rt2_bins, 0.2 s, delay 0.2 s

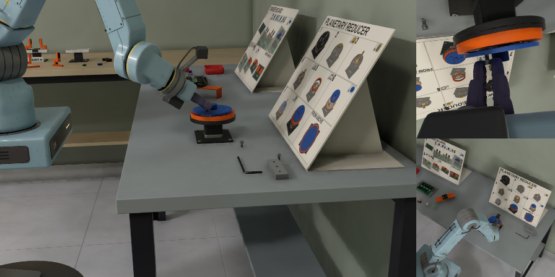R 554 -148 87, 74 33 -59, -42 91 -1, 7. Camera 469 -1267 349, 8 95 -29, 100 -9 -2

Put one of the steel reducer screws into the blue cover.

0 129 127 128 128 128 128 255
